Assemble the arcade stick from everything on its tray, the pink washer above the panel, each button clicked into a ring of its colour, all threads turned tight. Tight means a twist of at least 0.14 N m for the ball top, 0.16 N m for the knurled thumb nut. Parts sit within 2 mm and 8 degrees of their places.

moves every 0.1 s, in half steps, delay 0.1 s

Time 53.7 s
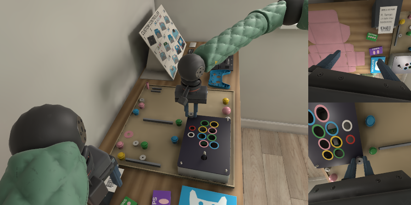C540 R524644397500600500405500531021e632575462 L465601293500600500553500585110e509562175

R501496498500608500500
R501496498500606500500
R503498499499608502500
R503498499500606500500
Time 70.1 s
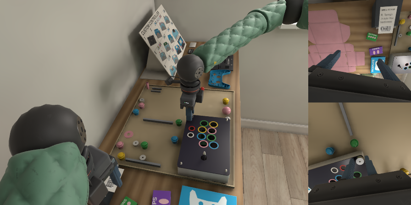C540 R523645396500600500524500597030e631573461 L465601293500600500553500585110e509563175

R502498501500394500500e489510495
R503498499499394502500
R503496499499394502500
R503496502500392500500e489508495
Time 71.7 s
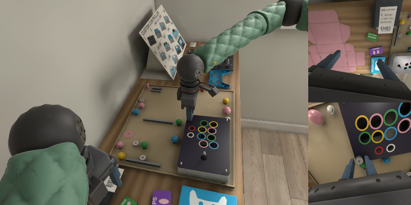C540 R523645396500600500484500401030e631575461 L465601293500600500553500585110e508563175

R503498499500466500500
hold
hold
R504498501500522500469
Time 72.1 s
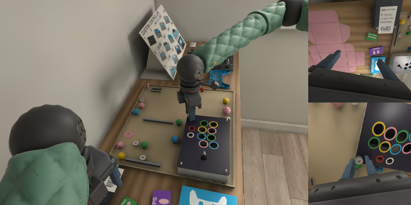C540 R523645396500600500518500402030e631576461 L465601293500600500553500585110e508563175

R503498502500546500500
R502498501500574500500
R501496498500596500500e487500494
R501496498500604500500
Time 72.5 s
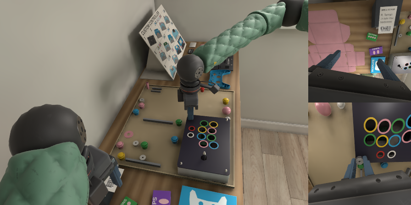C540 R523645396500600500484500401021e631576461 L465601293500600500553500585110e508563175

R501496498500604500500
R503498499500604500500
R503498499500608500500e489504495
R501498498500604500500
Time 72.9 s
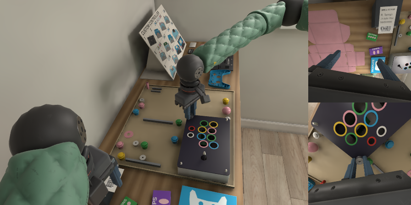C540 R523645396500600500418500443021e631575461 L465601293500600500553500585110e509563175

R501498498500606500500
R501496498500606500500e490502493
R501498498502606501500
R501498498502608501500
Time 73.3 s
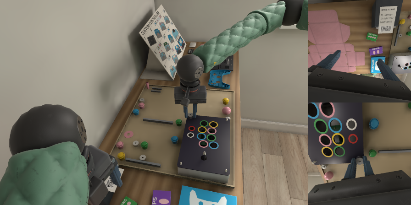C540 R523645396501600500402501519021e631574461 L465601293500600500553500585110e509563175

R501496498499606502500
R501496498499608502500e491500496
R501496498499608502500
R501498498501606503500
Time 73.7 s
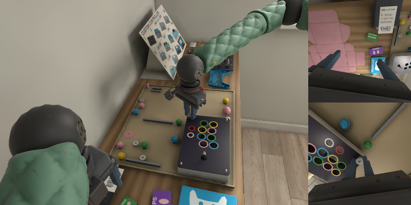C540 R523645396501600500446500584021e631574461 L465601293500600500553500585110e509563175

R501498498501608503500
R503498499499606502500e489504495
R503496499498608499500 Le493502514
R504496498500606500500e487504494
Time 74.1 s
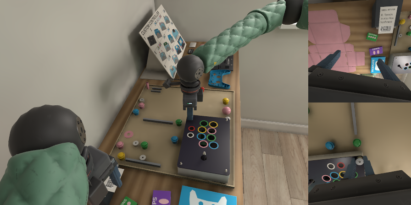C540 R523645396500600500524500597023e631573461 L465601293501600500552500585110e509562175

R504496498500608500500
R503496499499606502500e490498493
R502496501500608500500
R502496501500608500500
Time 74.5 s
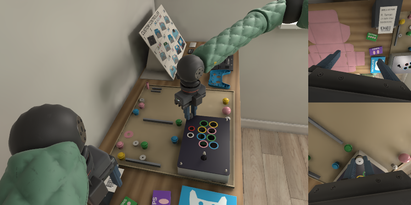C540 R523645396500600500587500550023e631572461 L465601293500600500553500585110e509563175

R502496501500604500500
R503496499500572500500
R502496501500530500500
hold
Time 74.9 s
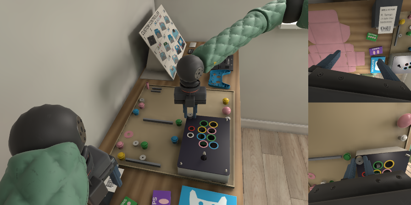C540 R523645396500600500598500483022e631572461 L465601293500600500553500585110e509563175

R503496502
R503496502500504500500
R502496501500534500500
R503496499500572500500
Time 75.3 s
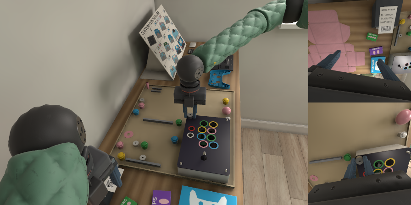C540 R523645396500600500598500479022e631572461 L465601293500600500553500585110e509563175

R501496498500562500500
hold
hold
hold
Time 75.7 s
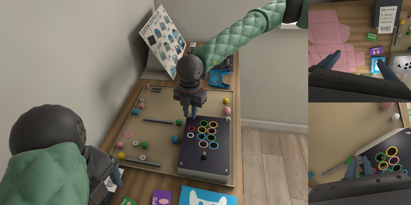C540 R523645396501600500583499445021e630572461 L465601293500600500553500585110e509563175

hold
hold
hold
R503496499
hold
hold
R503496499500500500510
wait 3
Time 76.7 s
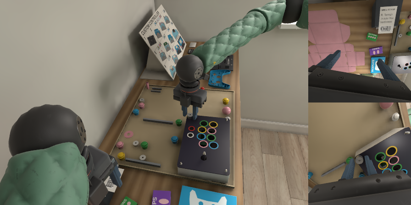C540 R523644396501600500583500445031e630572461 L465601293500600500553500585110e509563175

R503494502
R503484502
R498472499499496502504
R489460495499484502500
R476460489502466501500
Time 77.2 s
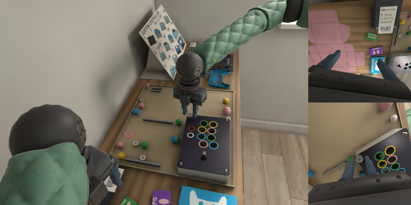C540 R523642396500600500584500446031e631571461 L465601293500600500553500585110e509563175

R455476481502442501500e444498469
R436494476500422500500e430504460
R430502474500414500500
R432502475500416500500
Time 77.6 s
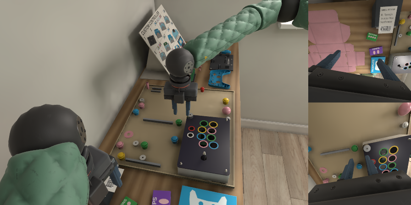C540 R512637392500600500599500485035e622569455 L465601293500600500552500585110e509563175

R432500475500414500500
R435500475499416502500
R433502474501414503500
R432506475501414503500
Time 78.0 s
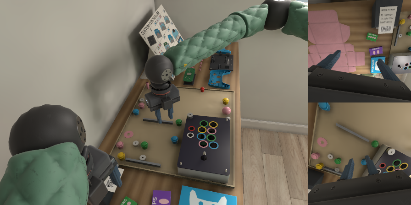C540 R497638387501600500588499547035e608572447 L465601293500600500553500585110e508563176

R434508477499416502500
R435510475500416500500
R435514475502416501500
R439516476501422503500
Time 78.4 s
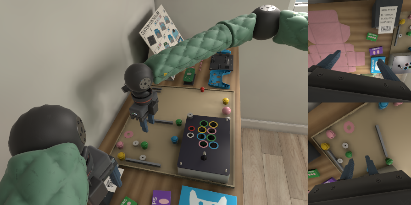C540 R481640381501600500541500591035e596575436 L465601293500600500552500585110e509563175

R452518482499438502500
R469518489499456502500
R485516494501476503500
R496510499501490503500
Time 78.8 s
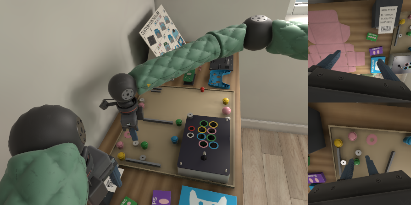C540 R470645377501600500494500600035e587579426 L465601293500600500553500585110e508563176

R500504500
R500502500500498500500
hold
hold
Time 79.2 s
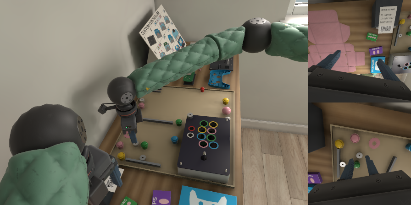C540 R469647376500600500489500599035e586581425 L465601293500600500553500585110e508563176

hold
R504506501
R506518499
R506526499
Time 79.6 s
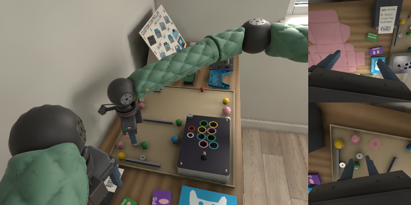C540 R469648376500600500489500599035e586581425 L465601293500600500552500585110e508563175

R503524499
R503522499
R504522501
R504516501e487512484
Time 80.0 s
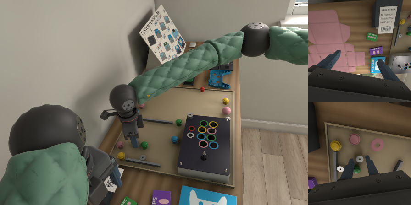C540 R469654376500600500489500599035e586584425 L465601293500600500553500585110e508563176

R503506499e485510483
R501498498e490512483
R503500499 Le494504508
hold
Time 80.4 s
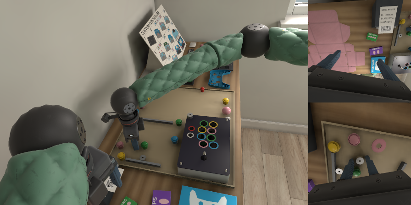C540 R469656376500600500489500599035e586585425 L465601293500600500553500585110e509563175

hold
hold
R504496501500500500465
hold
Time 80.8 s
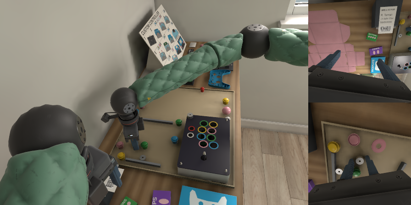C540 R469657376500600500489500599035e586586425 L465601293500600500553500585110e508563175

R502496501
hold
hold
hold
R503486499
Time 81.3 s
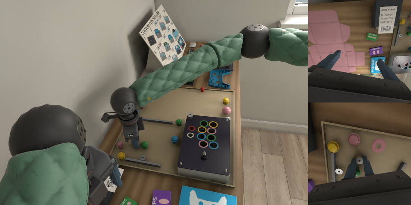C540 R469657376500600500489500599021e586586425 L465601293500600500553500585110e508563176

R506474499500498500500
R509462497500484500500
R516458491500468500500
R524466482500444500500e498488499
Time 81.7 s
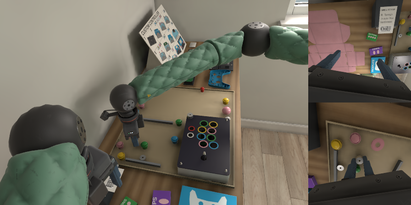C540 R469652376500600500483500599021e586583425 L465601293500600500553500585110e508563176

R533476476500422500500
R537480474500412500500
R538484473500412500500
R536482472498410499500
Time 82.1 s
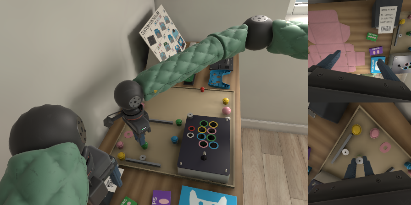C540 R476647371500600501435500576021e589579428 L465601293500600500553500585110e508563175

R535482473498412499500
R536482472500410500500
R538482473500410500500
R538482473500412500500
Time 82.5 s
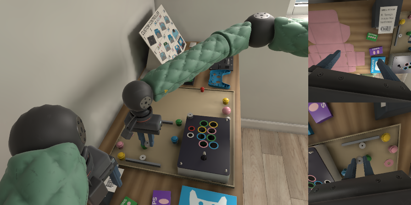C540 R483643364500600500401500517021e591578431 L465601293500600500553500585110e508563175

R538482473500410500500
R535484473501410498500
R535486473499410497500
R536486472498410499500
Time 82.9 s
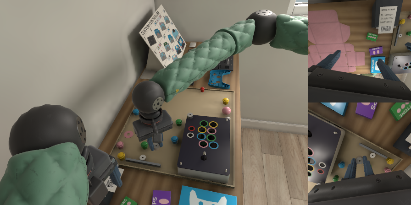C540 R491640358500600501413500451021e593577433 L465601293500600500553500585110e508563175

R538488473500412500500e500502500
R538490473500412500500e498500496
R536490472500410500500e495502494
R536492472500408500500
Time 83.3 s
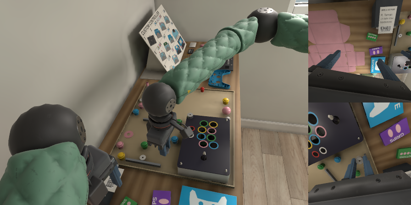C540 R498638352500600500464500407021e595576435 L465601293500600500553500585110e508563176

R535490473500412500500
R532500478498424499500
R527500482500436500500
R519504486500456500500
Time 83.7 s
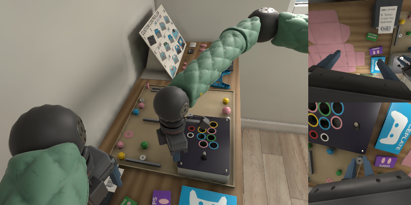C540 R506638346500600500528500404021e595576435 L465601293500600500553500585110e508564176

R513508492500472500500
R507508497500486500500
R506506499
R504502501500498500500
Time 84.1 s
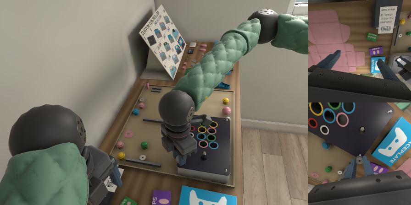C540 R508640344500600500550500414021e595578436 L465601293500600500553500585110e508564176

hold
hold
R503498499
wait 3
R504498501
R506502499
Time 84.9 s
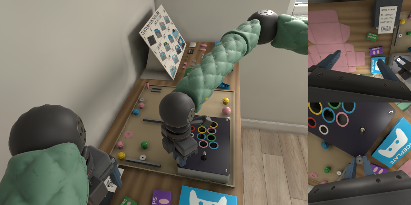C540 R508640344500600500551500414021e595578436 L465601293500600500553500585110e508564176

R506504499
R504504501
R503504499
R503504499
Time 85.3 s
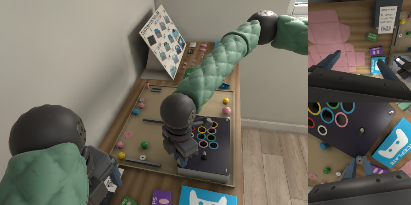C540 R509642344500600500551500414021e596579436 L465601293500600500553500585110e508564176

R503504499
R503506499
R503508499
R503510499
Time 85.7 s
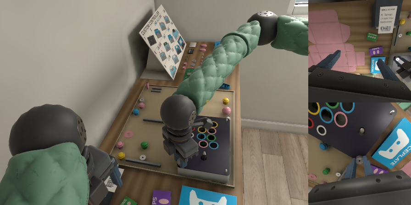C540 R509642344500600500551500414021e595579436 L465601293500600500553500585110e508564176

hold
hold
R502500501500522500500
R502500501500548500500
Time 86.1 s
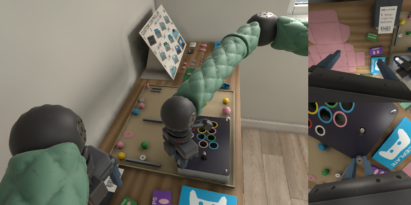C540 R509644344500600500551500414021e595580436 L465601293500600500553500585110e508564176

R502500501500574500500
R502500501500596500500e493500493
R502500501499606502500
R502500501499608502500
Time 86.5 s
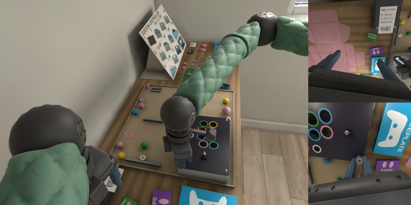C540 R509644344500600500501500400021e595579436 L465601293500600500553500585110e508564176

R502500501500608500500
R503500499500608500500
R503500499499608502500
R503500499499606502500
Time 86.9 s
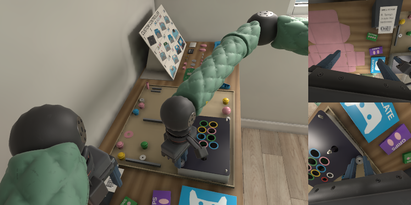C540 R509644344500600500427500431021e595579436 L465601293500600500553500585110e508564176

R503500499500608500500e493502493
R503500499500608500500
R503500499499610502500
R503500499499608502500
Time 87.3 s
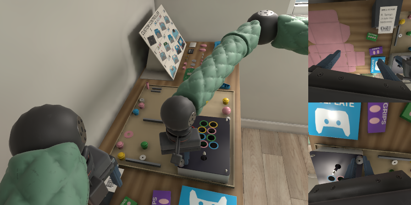C540 R509644344500600500400500505021e596579436 L465601293500600500553500585110e508564176

R503500499500606500500
R501500498500608500500
R501500498502610501500
R501500498502608501500
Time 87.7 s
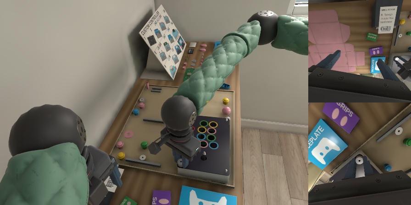C540 R510644344501600500436500576021e596579436 L465601293500600500553500585110e508564176

R501500498499608502500e493500493
R501500498499606502500
R501500498500610500500
R501500498500608500500
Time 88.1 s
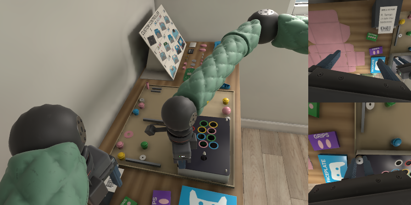C540 R510644344500600500511500599020e596578436 L465601293500600500553500585110e508564176

R500500500502610501500
R500500500502610501500
R500500500499610502500
R500500500499610502500
